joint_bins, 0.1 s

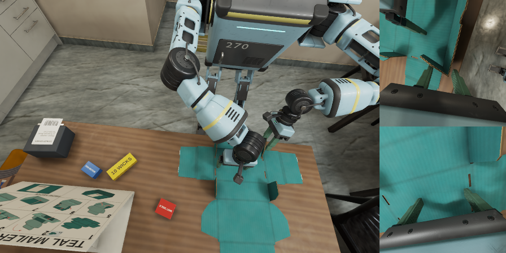R joints 116 6 -113 67 -81 69 -122, 566 -27 815, 0 0 -100, 3 -100 0, 100. L joints 117 38 -112 124 53 -61 8, 462 110 846, 38 -19 -91, -92 -4 -38, 45. Torso joints 411. Base. Camera 782 -209 1497, -48 -1 -87, -10 99 4

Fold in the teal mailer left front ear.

128 128 128 128 128 128 128 233 129 124 130 119 143 131 119 65 128 128 128 128
